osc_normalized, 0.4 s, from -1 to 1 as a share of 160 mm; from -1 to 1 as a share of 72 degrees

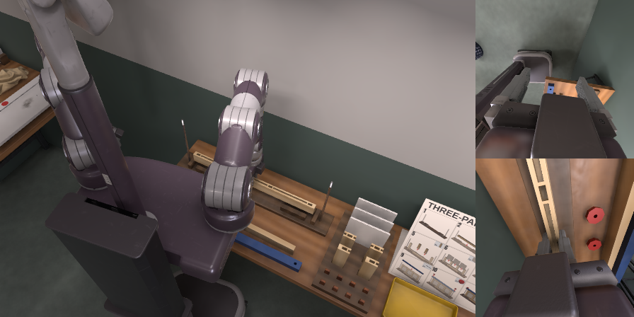R 411 -136 81, 1 0 -100, -99 17 -1, 19. L 270 374 203, -1 -1 -100, 99 -17 -1, 94. Base. Camera -400 -393 1276, 58 22 -78, 34 -94 -2

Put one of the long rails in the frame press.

[-0.019, -0.001, -0.024, 0.000, 0.000, 0.000, 1.00, 0.000, 0.000, 0.000, 0.000, 0.000, 0.000, -1.00, 0.000, 0.000, 0.000]
